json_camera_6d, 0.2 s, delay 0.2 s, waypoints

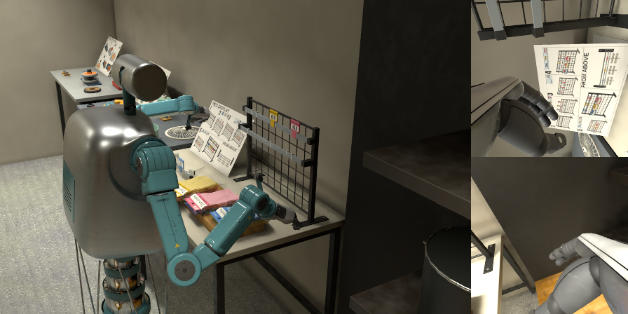R 141 204 1667, -10 35 93, 97 26 0, 96, tips 15 -12 123, 21 106 124, 4 106 125. L -177 -166 2335, -35 30 89, -88 20 -42, 22, tips 15 -28 124, 21 -65 125, 4 -65 125. Base. Camera 1005, 0 -93 -37
{"right": {"position": [0.141, 0.204, 1.667], "rotation": [0.244, -0.900, 0.362, 0.965, 0.262, 0.000], "gripper": 0.096, "thumb": [0.015, -0.012, 0.123], "index": [0.021, 0.106, 0.124], "middle": [0.004, 0.106, 0.125]}, "left": {"position": [-0.177, -0.166, 2.335], "rotation": [0.305, 0.933, -0.189, -0.885, 0.205, -0.419], "gripper": 0.022, "thumb": [0.015, -0.028, 0.124], "index": [0.021, -0.065, 0.125], "middle": [0.004, -0.065, 0.125]}, "base": [0.000, 0.000, 0.000]}

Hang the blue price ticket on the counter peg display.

{"right": {"position": [0.141, 0.204, 1.667], "rotation": [0.244, -0.900, 0.362, 0.965, 0.262, 0.000], "gripper": 0.096, "thumb": [0.015, -0.012, 0.123], "index": [0.021, 0.106, 0.124], "middle": [0.004, 0.106, 0.125]}, "left": {"position": [-0.228, -0.086, 2.385], "rotation": [0.320, 0.929, -0.186, -0.873, 0.212, -0.439], "gripper": 0.022, "thumb": [0.015, -0.028, 0.124], "index": [0.021, -0.065, 0.125], "middle": [0.004, -0.065, 0.125]}, "base": [0.000, -0.001, -0.001]}
